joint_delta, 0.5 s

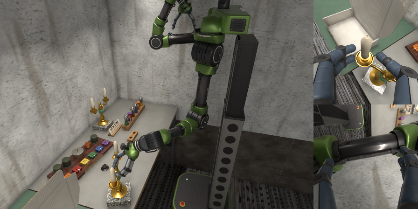R joints -3 75 131 -2 114 1, 270 -207 1615, 0 0 -100, 100 0 0, 126, tips 0 -75 146, 12 74 147, -12 74 147. L joints 61 -1 105 51 -69 57, 427 637 1096, 48 61 -63, 78 -63 -2, 40, tips 0 29 145, 12 -27 146, -12 -28 146. Torso joints 830. Base. Camera 48 1271 1854, 24 -84 -49, -96 -27 -1

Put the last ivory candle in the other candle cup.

R500500500500500500500 L531390724491405571501t500500500i500500500m500500500 B500500500
